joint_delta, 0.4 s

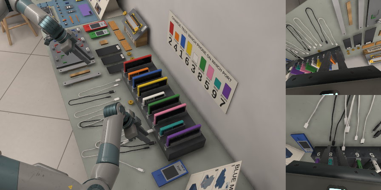R joints 65 36 -77 103 -139 85 -103, 710 -199 65, 49 -10 -87, 20 98 0, 26. L joints 90 62 -91 131 -117 71 -121, 585 267 211, 51 -14 -85, 25 97 0, 24. Torso joints 742. Base. Camera 435 -801 1122, 26 60 -75, 92 -40 0

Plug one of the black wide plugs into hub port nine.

R494493494466480471490500 B500500500
